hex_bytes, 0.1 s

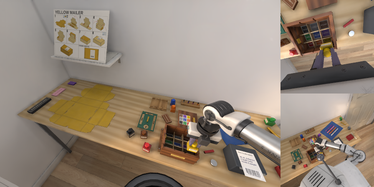R 250 497 223, 0 100 0, 96 0 -29, 23. Base. Camera 656, 0 65 76, 100 0 0

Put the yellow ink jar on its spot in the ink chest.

7FD7FC852800800800FF6800800800
